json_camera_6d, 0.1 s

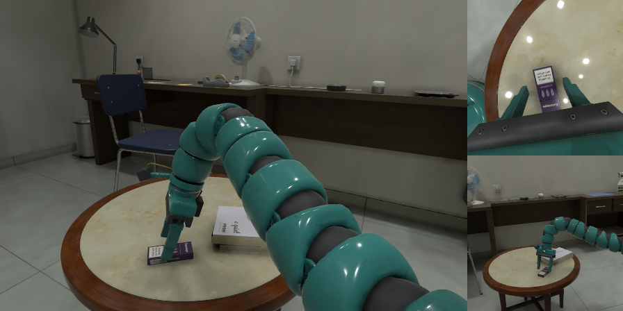R -142 184 577, -33 92 20, -25 -29 92, 68. Camera 852, 3 -95 -30
{"arm": {"position": [-0.142, 0.184, 0.577], "rotation": [-0.909, -0.256, -0.328, -0.252, -0.289, 0.924], "gripper": 0.068}}

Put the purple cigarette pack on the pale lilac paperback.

{"arm": {"position": [-0.143, 0.200, 0.581], "rotation": [-0.909, -0.258, -0.327, -0.249, -0.293, 0.923], "gripper": 0.068}}
